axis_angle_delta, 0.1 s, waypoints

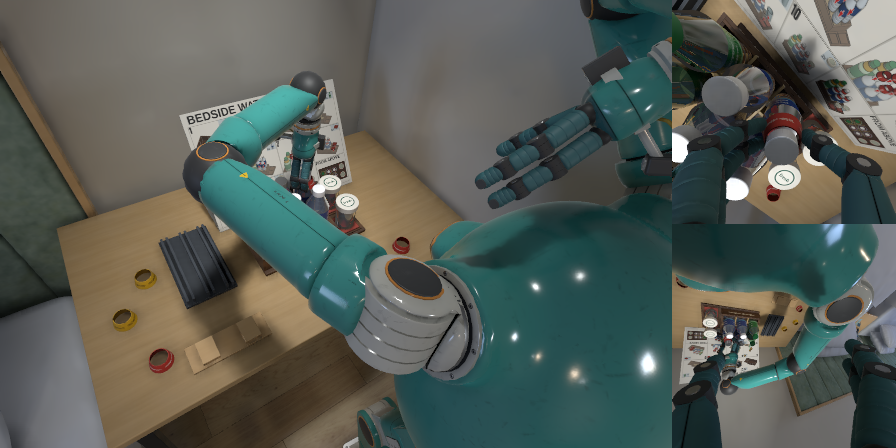R 107 92 525, 33 54 -78, -59 76 28, 126, tips 0 -75 146, 12 74 147, -12 74 147. L 537 158 155, 1 0 -100, 81 -58 1, 36, tips 0 26 145, 12 -26 146, -12 -28 147. Base. Camera -110 411 775, 58 -32 -75, -39 -92 9

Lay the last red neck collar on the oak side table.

right position: 0.0 0.0 0.0; thumb: 0.0 0.0 0.0; index: 0.0 0.0 0.0; middle: 0.0 0.0 0.0
left position: 0.0 0.0 0.6; rotation: 0.03 -0.04 1.00 0.6; gripper: 2.2; thumb: 0.0 -0.8 -0.2; index: 0.0 0.6 -0.1; middle: 0.0 0.8 -0.2
base: -0.1 0.0 0.0
